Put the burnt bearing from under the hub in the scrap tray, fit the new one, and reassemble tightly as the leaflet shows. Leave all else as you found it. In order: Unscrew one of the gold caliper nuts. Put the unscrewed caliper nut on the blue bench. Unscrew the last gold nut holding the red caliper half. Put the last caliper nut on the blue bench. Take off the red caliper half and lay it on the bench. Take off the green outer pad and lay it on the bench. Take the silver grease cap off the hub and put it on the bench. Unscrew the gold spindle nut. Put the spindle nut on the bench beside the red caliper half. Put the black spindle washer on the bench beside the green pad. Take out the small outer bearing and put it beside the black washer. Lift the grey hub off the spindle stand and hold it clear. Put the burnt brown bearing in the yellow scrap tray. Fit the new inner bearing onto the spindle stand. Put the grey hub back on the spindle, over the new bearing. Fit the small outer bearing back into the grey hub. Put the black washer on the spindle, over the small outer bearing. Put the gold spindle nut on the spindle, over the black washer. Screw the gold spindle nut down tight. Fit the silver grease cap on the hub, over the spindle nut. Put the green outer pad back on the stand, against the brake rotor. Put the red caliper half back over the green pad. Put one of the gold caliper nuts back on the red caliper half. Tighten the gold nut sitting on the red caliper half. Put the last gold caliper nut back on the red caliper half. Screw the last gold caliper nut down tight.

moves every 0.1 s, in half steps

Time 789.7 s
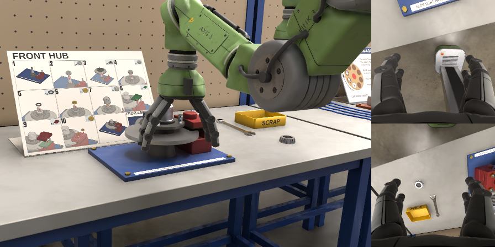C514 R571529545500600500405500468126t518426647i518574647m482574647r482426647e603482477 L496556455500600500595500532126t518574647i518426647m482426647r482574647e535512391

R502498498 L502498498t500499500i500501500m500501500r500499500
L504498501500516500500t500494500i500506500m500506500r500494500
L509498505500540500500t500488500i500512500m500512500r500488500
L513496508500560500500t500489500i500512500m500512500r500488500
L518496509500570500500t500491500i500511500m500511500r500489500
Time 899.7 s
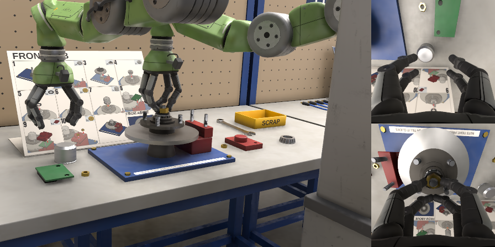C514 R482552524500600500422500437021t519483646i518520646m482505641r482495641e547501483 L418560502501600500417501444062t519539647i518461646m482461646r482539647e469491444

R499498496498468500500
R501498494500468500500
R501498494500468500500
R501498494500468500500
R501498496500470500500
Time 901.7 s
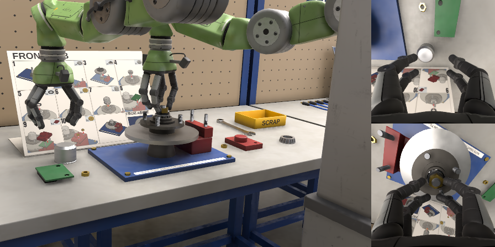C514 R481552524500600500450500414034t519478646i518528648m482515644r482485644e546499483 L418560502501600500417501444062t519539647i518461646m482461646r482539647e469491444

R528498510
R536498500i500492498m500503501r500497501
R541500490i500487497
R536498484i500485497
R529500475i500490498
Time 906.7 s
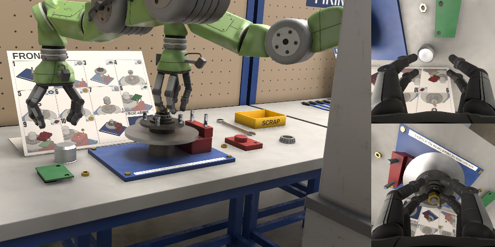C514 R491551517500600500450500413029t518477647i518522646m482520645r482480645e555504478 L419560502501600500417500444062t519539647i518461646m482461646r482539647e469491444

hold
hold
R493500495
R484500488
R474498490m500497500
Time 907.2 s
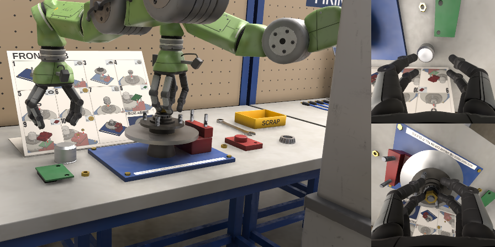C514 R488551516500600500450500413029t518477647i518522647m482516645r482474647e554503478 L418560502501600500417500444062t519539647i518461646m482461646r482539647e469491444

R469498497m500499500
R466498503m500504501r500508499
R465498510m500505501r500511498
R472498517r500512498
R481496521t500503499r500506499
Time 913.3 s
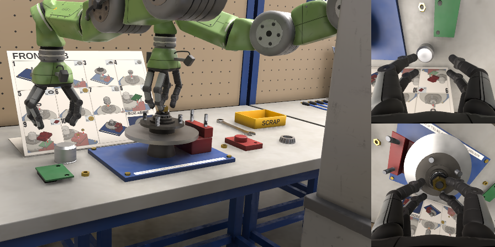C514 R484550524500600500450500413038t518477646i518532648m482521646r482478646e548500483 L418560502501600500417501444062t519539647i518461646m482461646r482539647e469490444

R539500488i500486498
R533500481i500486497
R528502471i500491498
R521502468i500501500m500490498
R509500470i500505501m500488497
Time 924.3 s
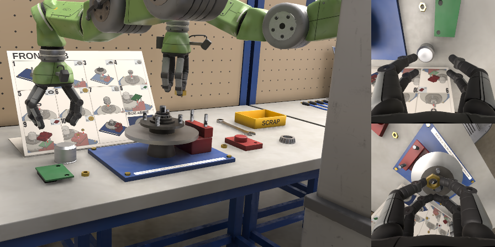C514 R493540523499600500478500402021t518482646i518519646m482506642r482494642e554496480 L418560502501600500417501444062t519539647i518461646m482461646r482539647e469490444

R571514515500548498500
R569514513500548498500
R569516513500546498500
R569516513500546498500
R569514513500548500500
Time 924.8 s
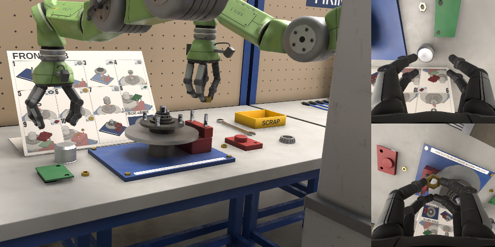C514 R511544527500600500439500421021t518482646i518519646m482506642r482494642e566502477 L418560502501600500417501444062t519539647i518461646m482461646r482539647e469490444

R571514513500548500500
R571514515500548498500
R569516515500548498500
R569516513500546498500
R569518511500546500500
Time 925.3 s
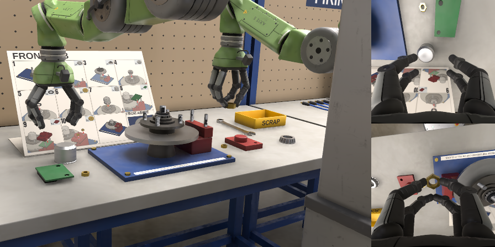C514 R530548531500600500411500455021t518482646i518519646m482506642r482494642e575507474 L418560502501600500417501444062t519539647i518461646m482461646r482539647e469490444

R567524512500546500500
R563530512500542498500
R554540512500536498500
R546550509500532500500
R533560505500524500500
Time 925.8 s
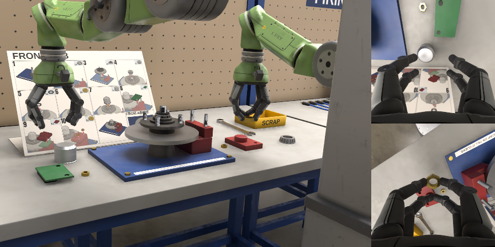C514 R544559534500600500401499488021t518482646i518519646m482506642r482494642e582514470 L418560502501600500417500444062t519539647i518461646m482461646r482539647e469490444

R523564503500516500500
R512562502
R506556499502502500500
R502540498
R502524498
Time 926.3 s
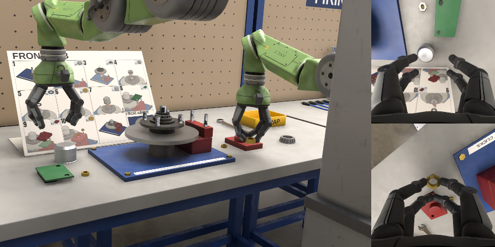C514 R546574535500600500400500493021t518482646i518519646m482506642r482494642e583519468 L418560502501600500417500444062t519539647i518461646m482461646r482539647e469490444

R502510498
hold
hold
hold
R500510498500502500500
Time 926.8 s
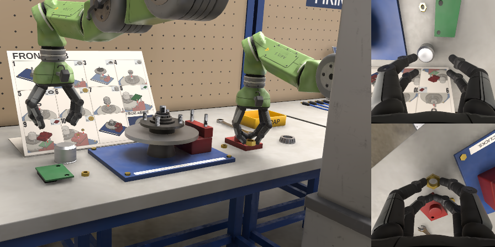C514 R546575535500600500400500493021t518482646i518519646m482506642r482494642e583520468 L418560502501600500417500444062t519539647i518461646m482461646r482539647e469490444

R500524498
R500534500
R500538500
R500530500
R502520498
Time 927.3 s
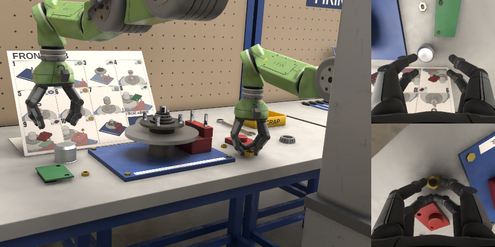C514 R546583535500600500400500494021t518482646i518519646m482506642r482494642e583521468 L418560502501600500417500444062t519539647i518461646m482461646r482539647e469490444

hold
R502500498
hold
hold
Rt500509497i500487496m500494498r500506498 L514494502t500494500i500506501m500505501r500494500
Rt500501500i500499500m500499500r500501500 L532486507500496500500t500489500i500511501m500511501r500489500
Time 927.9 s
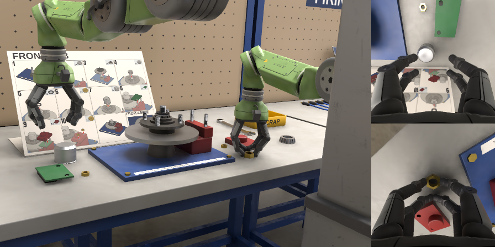C514 R546584535500600500400500494021t518482646i518519646m482506642r482494642e584522467 L419560502501600500417500444060t519538647i518462646m482461646r482538647e470490444

Rt500499500i500501500m500501500r500499500 L559478513500494500500t500488500i500512500m500512500r500488500
Rt500499500i500502500m500501500r500499500 L580470520500492500500t500495500i500505500m500510500r500495500
Rt500498500i500502500m500502500r500498500 L595466524500490500500t500496500i500506500r500494500
Rt500497500i500502500m500502500r500498500 L601462527500488500500t500495499i500507499m500506499r500493499
Rt500492500i500508500m500513502r500487502 L605460526500488498500t500487496i500519495m500516495r500482495
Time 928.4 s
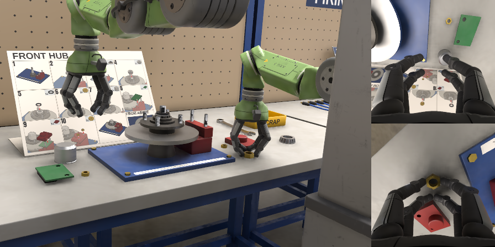C514 R546584535500600500400500494026t518479646i518522646m482508643r482492643e583522468 L439552508500600500422500438036t519525647i518474647m482475647r482526647e481490442

Rt500491500i500509500m500515503r500485503 L605460526500488498500t500499500i500501500m500501500r500499500
Rt500491500i500510500m500514503r500486503 L603462526500488498500t500503501m500496501
Rt500494500m500509502r500491502 L603462526498488498500
R500488498i500505501r500495501 L603462526498490498500m500496501e536484512
R502476500t500499500i500501500m500501500r500498500 L599464527500490498500
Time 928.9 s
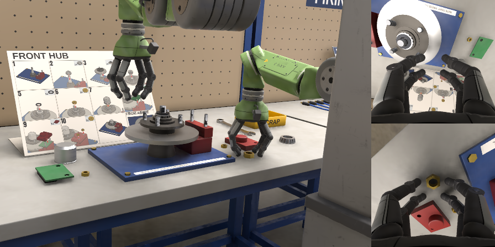C514 R546583535500600500400500494047t518468646i518532646m482525646r482476646e583522467 L467542515499600500429500430033t519524647i518476647m482475646r482524647e493486443

R505464507t500508498i500489498m500491497r500509497 L589470523500490498500
R509456517t500515497i500478495m500481494r500519494 L575478516500492498500
R516448536t500503501i500497501m500503501r500497501 L554498512500494498500
R525444553t500498502i500504502 L533520507500496498500
R527444558 L517528503
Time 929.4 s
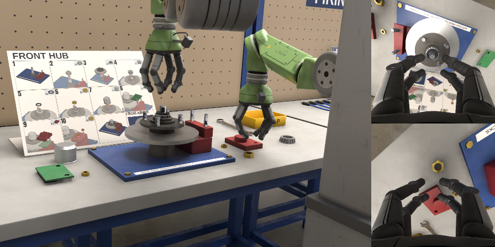C514 R549572542499600500400499494032t518475646i518523646m482521645r482479646e582519473 L484539520500600500434500425034t519524647i518475647m482475647r482524647e499484445

R525448557 L506522501
R519456546 L500512498
R515464534
R512474522e496478523
R508482513
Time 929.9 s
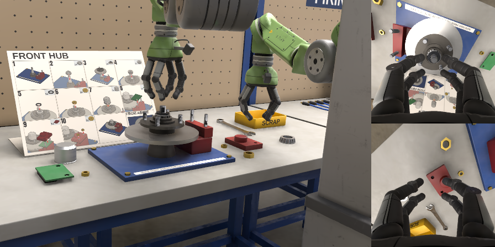C514 R554561554500600500400500494037t518474647i518526647m482526647r482474647e580513483 L485543521500600500434500425034t519524647i518475647m482475647r482524647e499485445

R505490503
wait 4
R500498498
hold
L499498496
hold
hold
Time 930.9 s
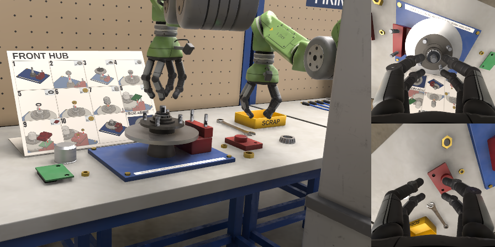C514 R555560555500600500400500494037t518474647i518526647m482526647r482474647e580512484 L484543521500600500434500425034t519524647i518475647m482475647r482524647e499485445

hold
L499512496
L497524494
L497536494
L499540496
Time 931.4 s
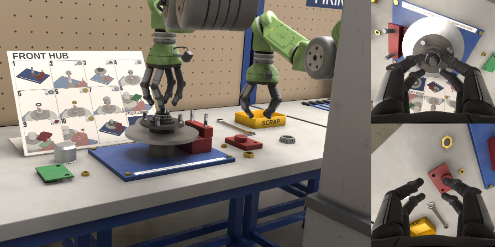C514 R555560555500600500400500494037t518474647i518526647m482526647r482474647e580512484 L484549520500600500434500425034t519524647i518475647m482475647r482524647e499487445

L499532496
L500520498
L500510498
hold
hold
Lt500497500i500503500m500503500r500497500
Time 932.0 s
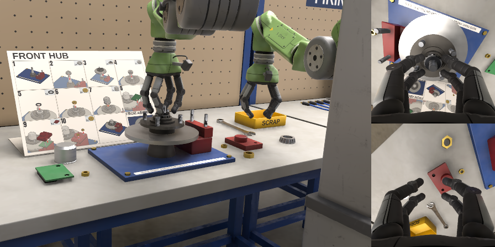C514 R555560555500600500400500494037t518474647i518526647m482526647r482474647e580512484 L484553520500600500434500425033t519524647i518475647m482475647r482524647e499490444

Lt500492500i500509500m500509500r500491500
Lt500488500i500512500m500512500r500488500
Lt500489500i500511500m500512500r500489500
Lt500496499i500506498m500506498r500494498
Lt500497498i500508496m500506497r500492496
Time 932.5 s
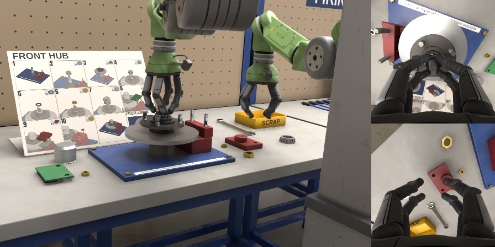C514 R555560555500600500400500494037t518474647i518526647m482526647r482474647e580512484 L484553520500600500434500425009t519512646i518488646m482488646r482513646e499490444

Lt500494498i500510497m500509497r500488496
Lt500493498i500510497m500509497r500490497
Lt500495499i500509497m500508498r500490497
hold
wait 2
L499486496
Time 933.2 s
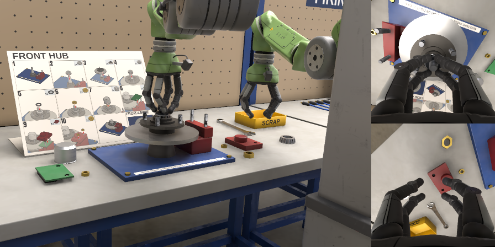C514 R555560555500600500400500494037t518474647i518526647m482526647r482474647e580512484 L484552520500600500434500425004t519509645i518489646m482490646r482512646e499490445

L499468496
L502444498
L501432496
L497440492
L490458485t499495498i500510496m500509496r500488495
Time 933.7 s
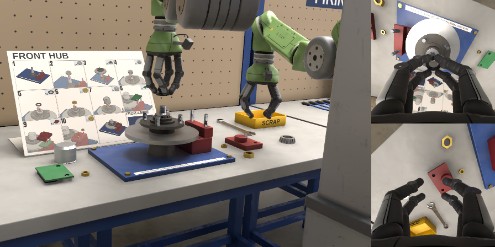C514 R555560555500600500400500494037t518474647i518526647m482526647r482474647e580512484 L484539520500600500434500425004t519509646i518489646m482490646r482512646e499484444

L479488469500504500500t499496499i500509497m500508497r500489496
L466516453500506500500i500508497m500507497r500490496
L451536435500506500500t499496498i500509496m500508497
L443544422500508500500t499497498i500508496m500507497
Re498498502 L440548416500510500500i500507497m500506497r500491496e493548442
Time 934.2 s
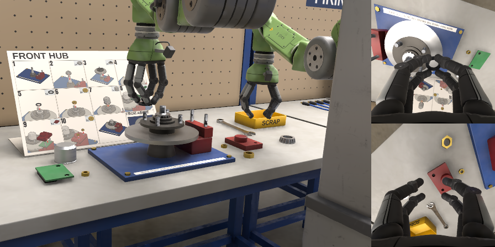C514 R555560555500600500400500494037t518474647i518526647m482526647r482474647e580512484 L472545504500600501429501429004t519509646i518489646m482490646r482512647e498489433

Re498496502 L440548416498510500500t500496498i500509496m500508497r500489496e496554446
L440548416498510500500
L441548418498510502500i500508497m500507497r500490496
L441548418500508502500i500509496m500508496r500489495
L441550418500508500500t499495498i500511496m500509496r500487495
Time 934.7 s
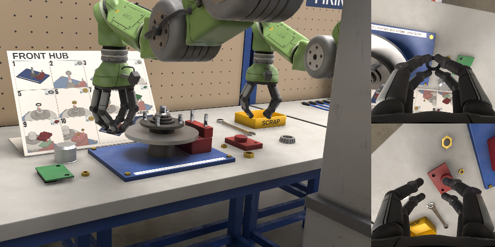C514 R555560555500600500400500494037t518474647i518526647m482526647r482474647e580511484 L456558483501600501424501436004t519509645i518490646m482490646r482512647e497500418

L441548418500510500500t499494497i500512495m500511495r500486494
L441548418498510502500t499495498i500511496m500509496r500487495
L443548420498508502500t499494497i500512495m500510495r500486494
L446544426498508502500
L454536436500508502500
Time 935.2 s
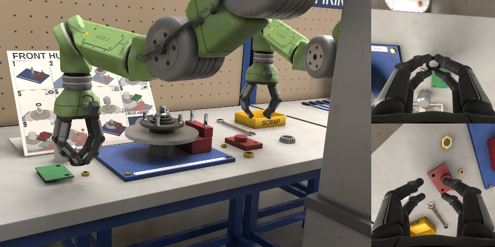C514 R555560555500600500400500494037t518474647i518526647m482526647r482474647e580511484 L441571462501600500418501442004t519509645i518490646m482490646r482512647e498506411

L464528449500506502500
L476520465
L485510480498502502500
L494504489t499495498i500510496m500509496r500488495
Lt499496499i500508497m500506497r500490496
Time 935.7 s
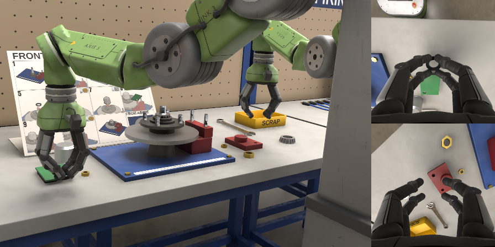C514 R555560555500600500400500494037t518474647i518526647m482526647r482474647e580511484 L436575455500600500417500445004t519509645i518490646m482490646r482512647e497508409

hold
hold
hold
hold
L500500500t499498498i500506497m500505498r500491496
Lr500492496
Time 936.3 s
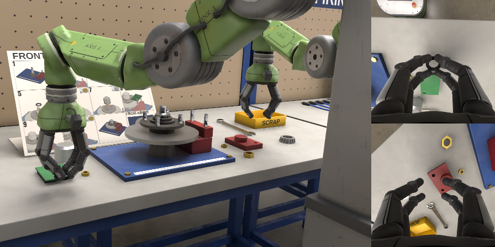C514 R555560555500600500400500494037t518474647i518526647m482526647r482474647e580511484 L436575456500600500417500445004t519509646i518490646m482490646r482512647e498508409

Lt499498499r500492497
L502498500t499497499i500507497m500506498r500491496
Lt500496499i500508497m500507497r500490496
hold
L502504498
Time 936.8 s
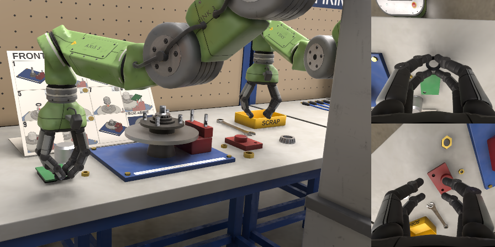C514 R555560555500600500400500494037t518474647i518526647m482526647r482474647e580511484 L436575456500600500417500445004t519509646i518490646m482490646r482512647e498508409

L504514497
L504526499502500500500
L504534499
L502532498
L502524498
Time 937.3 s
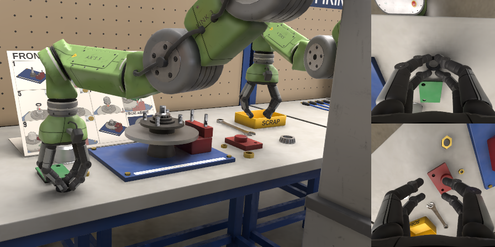C514 R555560555500600500400500494037t518474647i518526647m482526647r482474647e580511484 L437582456500600500417501445004t519509646i518490646m482490646r482512647e497511409

L500512498
hold
L502500498
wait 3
Lt499497498m500506497
Lt499501499i500503498m500502498r500495497
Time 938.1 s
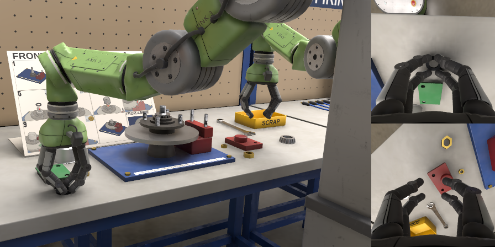C514 R555560555500600500400500494037t518474647i518526647m482526647r482474647e580511484 L437583456500600501417500445004t519509646i518490646m482490646r482512647e497511409

Lt499509500i500494499m500493500r500504499
Lt499514501i500488500m500487501r500511500
Li500487501m500487502r500512501
Lr500509501
hold
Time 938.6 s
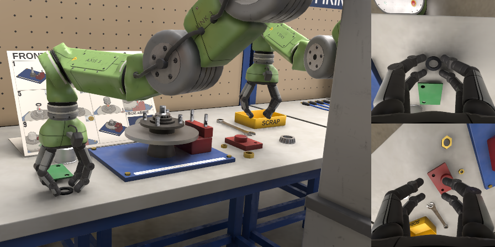C514 R555560555500600500400500494037t518474647i518526647m482526647r482474647e580511484 L437584456500600501417500445030t518523646i518478646m482478647r482522646e497511409

Li500499500r500501500
L502496498
L502486498
L502474502
L513468516
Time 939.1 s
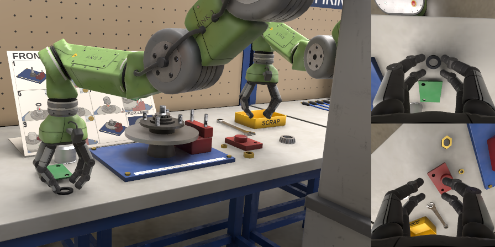C514 R555560555500600500400500494037t518474647i518526647m482526647r482474647e580511484 L437581456500600501417500444031t518523646i518477646m482477647r482523647e498510409

L525464532500496500500
L541458552500494500500
L553450569500492498500
L561444577500490498500
L561442579500490498500
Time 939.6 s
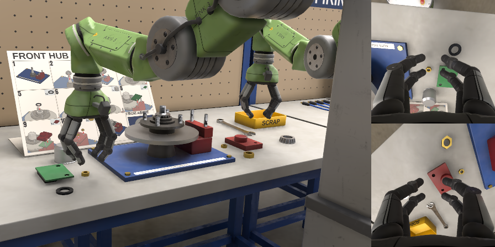C514 R555560555500600500400500494037t518474647i518526647m482526647r482474647e580511484 L448569471500600500420500440031t518523646i518477646m482477647r482523647e498505412

L561442581500490498500
L561442581500490498500
L563444579502492498500
L561442579502492500500
L561442579502490500500
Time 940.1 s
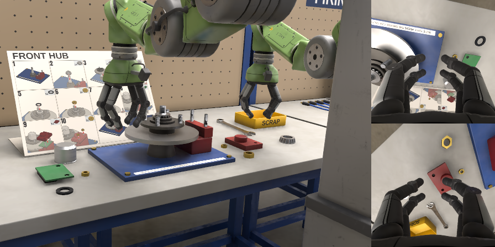C514 R555560555500600500400500494037t518474647i518526647m482526647r482474647e580511484 L464554493499600500426500433031t518523646i518477646m482477647r482523647e497497423

L561442579500490498500
L561444579500490498500
L558444576502492500500
L551452567502492500500
L543462554502494498500
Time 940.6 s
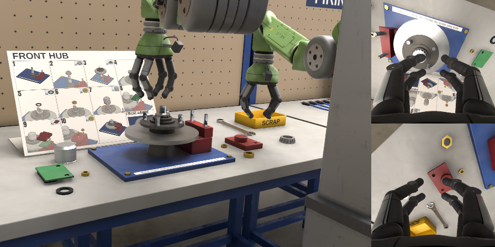C514 R555560555500600500400500494037t518474647i518526647m482526647r482474647e580511483 L479540514499600500432499427031t518523646i518477646m482477647r482523647e498487439

L532488537502496498500
L522512523502496500500
Re498498502 L510524511e502518512
L503522504
L499514496
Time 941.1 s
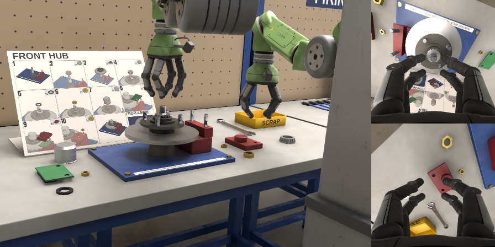C514 R555560555500600500400500494037t518474647i518526647m482526647r482474647e580511483 L484542521500600500434500425031t518523646i518477646m482477647r482523647e499487445

hold
hold
L500498498
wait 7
L499500496
hold
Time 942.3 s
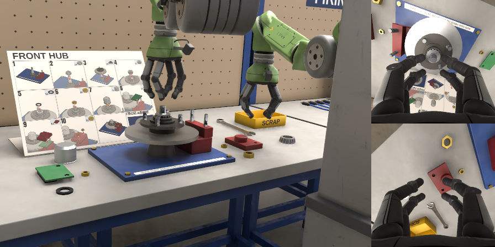C514 R555560555500600500400500494037t518474647i518526647m482526647r482474647e580511483 L484543520500600500434500425031t518523646i518477646m482477647r482523647e499487444

L499498496
hold
hold
L499508496t500503500i500497500m500497500r500503500
L499516496498500498500t500507500i500493500m500493500r500507500
L499520496m500493500
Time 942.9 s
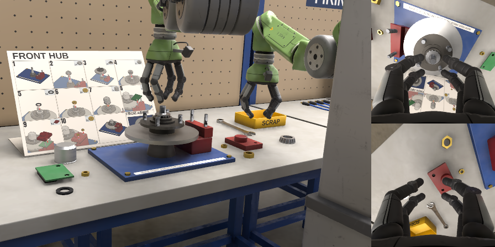C514 R555560555500600500400500494037t518474647i518526647m482526647r482474647e580511483 L484545520501600499434500425039t518528646i518473647m482473647r482527647e499488445

L500522498500500500500
L500524498
L501528496
L499524496
L499520496
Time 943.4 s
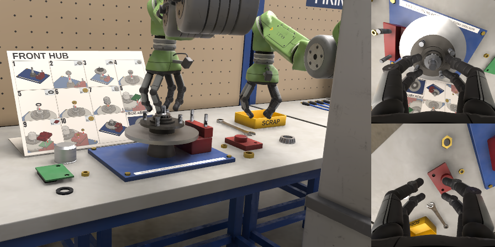C514 R555560555500600500400500494037t518474647i518526647m482526647r482474647e580511483 L484552520500600499434500425045t518530646i518470646m482469647r482530647e499491445

L499514496
L499510496
hold
L500500498
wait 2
Lt500498500i500503500m500503500r500497500
Lt500492500i500508500m500509500r500492500
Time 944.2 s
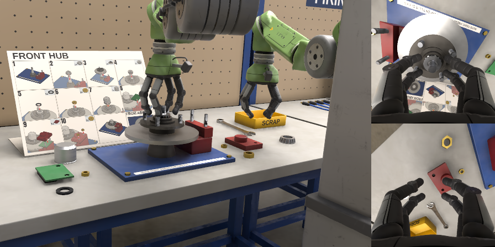C514 R555560555500600500400500494037t518474647i518526647m482526647r482474647e580511483 L484554520500600500434500425044t518530646i518470646m482470647r482530647e499492444

Lt500489500i500512500m500513500r500488500
Lt500489500i500512500m500513500r500488500
Lt500499500i500502499m500503499r500498499
Lt500495498i500508497m500508497r500492497
Lt500495498i500508497m500508497r500492497
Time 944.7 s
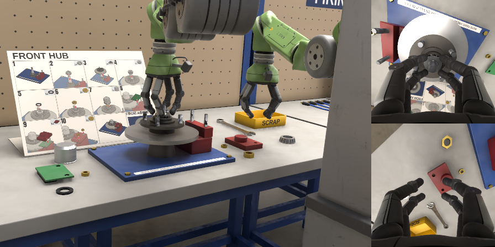C514 R555560555500600500400500494037t518474647i518526647m482526647r482474647e580511483 L484554520500600500434500425022t518519646i518481646m482482646r482518646e499492444

Lt500493498i500510497m500510497r500490497
Lt500495499i500510498m500510497r500491498
Lt500495499i500511497m500511496r500489497
Lt500494498i500512496m500512495r500488496
L499498496t500493498i500513495m500513495r500487495
L499486496t500492497i500515494m500515494r500485494
L499470496t500491497i500516494m500516494r500484494
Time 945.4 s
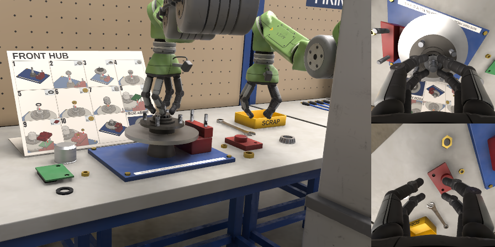C514 R555560555500600500400500494037t518474647i518526647m482526647r482474647e580511483 L484553520500600500434500425016t518515645i518483646m482484646r482516646e499492444

R499498496 L499444496t500491496i500517493m500517493r500483493
L499426496t500490495i500518492m500518492r500482492
L499424496
L499436494
L490460485500496500500
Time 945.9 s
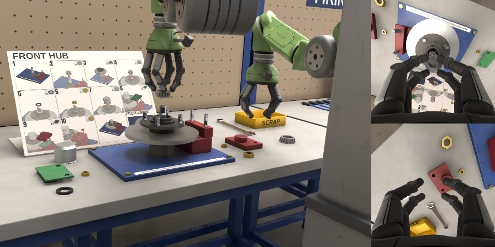C514 R555560555500600500400500494037t518474647i518526647m482526647r482474647e580511483 L484537520500600500434500425016t519515645i518483646m482485646r482516646e499484444

L477486471500492500500
L460510452500486498500
L448526437500482500500
L440536426498478500500
L435540421498476500500
